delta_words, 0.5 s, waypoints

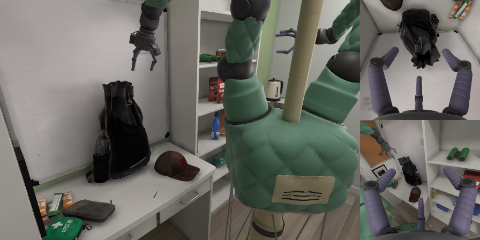R 495 -20 1133, -97 7 23, 18 -40 90, 102. L -184 97 963, -30 93 21, -35 10 -93, 95. Camera 706, 0 34 94, 100 0 0

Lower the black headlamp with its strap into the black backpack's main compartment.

done
